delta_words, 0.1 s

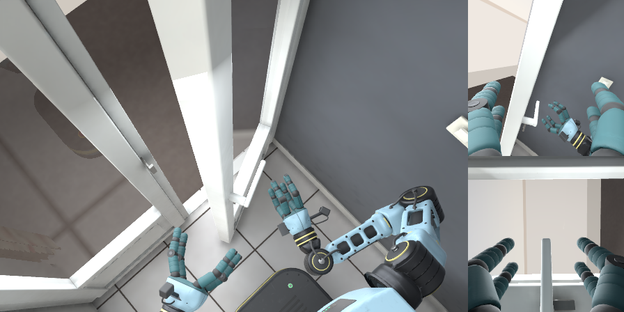R 120 1158 262, -43 0 90, 0 100 0, 79, tips 19 -48 131, 19 47 131, -19 48 131, -19 -47 131. L -59 933 83, 40 7 91, 88 -32 -36, 112, tips 19 66 131, 19 -66 131, -19 -66 131, -19 66 131. Camera 2239, 0 96 29, 100 0 0

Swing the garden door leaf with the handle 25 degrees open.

R right 1 near 1 tipaway 0 open 1t500501500i500500500m500500500r500500500 L right 0
